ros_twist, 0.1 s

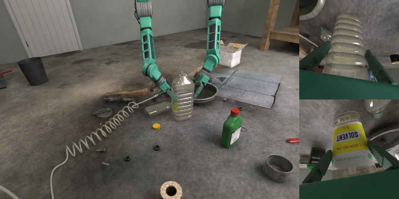R 242 -133 185, 2 57 -82, -100 0 -3, 104. L 235 -2 181, 7 -57 -82, 100 0 9, 104. Base. Camera 1233 -409 772, -86 10 -51, 17 98 -9

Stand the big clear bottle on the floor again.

right_twist: {linear: {x: 0.000, y: 0.000, z: 0.000}, angular: {x: 0.01, y: 0.03, z: 0.01}}
right_gripper: {position: 0.104}
left_twist: {linear: {x: 0.003, y: -0.001, z: -0.003}, angular: {x: 0.00, y: 0.00, z: 0.00}}
left_gripper: {position: 0.104}
cmd_vel: {linear: {x: 0.000, y: 0.000}, angular: {z: 0.00}}
